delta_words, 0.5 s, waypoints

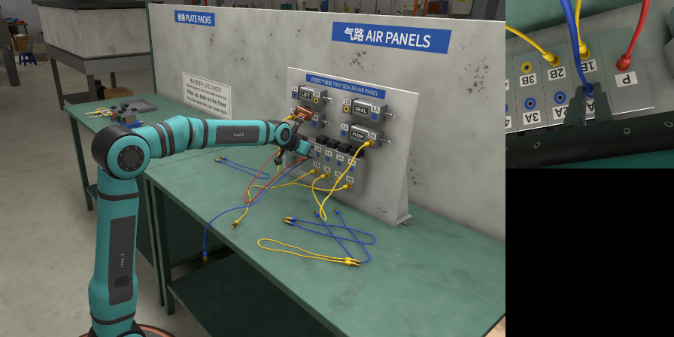R 226 568 1392, 65 57 50, -61 0 79, 12. Base. Camera 1597, 0 41 91, 100 0 0

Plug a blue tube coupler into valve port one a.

R right 3 away 2 tipaway 0 close 12 B500500500
